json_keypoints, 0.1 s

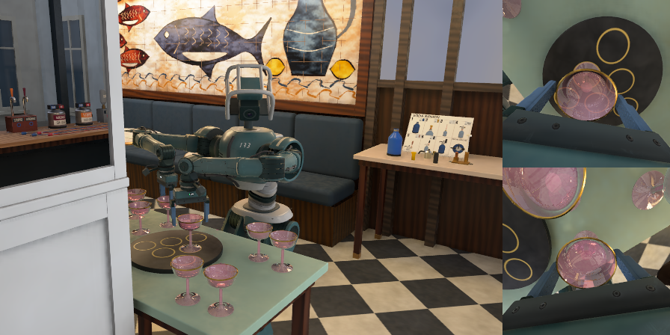R 311 -206 947, -1 0 -100, -33 -95 0, 94. L 435 70 961, -1 -1 -100, 88 -48 -1, 110. Base. Camera 1434 1163 1512, -75 -61 -23, -63 77 2
{"right": {"points": [311.7, -205.6, 1066.5, 329.7, -151.7, 946.4, 292.4, -259.7, 946.7]}, "left": {"points": [436.2, 70.5, 1080.8, 492.0, 39.0, 960.5, 378.1, 100.7, 961.2]}, "base": [0.0, 0.0, 0.000]}

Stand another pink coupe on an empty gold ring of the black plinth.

{"right": {"points": [311.6, -205.6, 1068.5, 328.0, -156.4, 948.4, 294.0, -255.0, 948.6]}, "left": {"points": [436.2, 70.5, 1083.9, 491.9, 39.0, 963.5, 378.1, 100.8, 964.2]}, "base": [-0.1, -0.2, 0.000]}
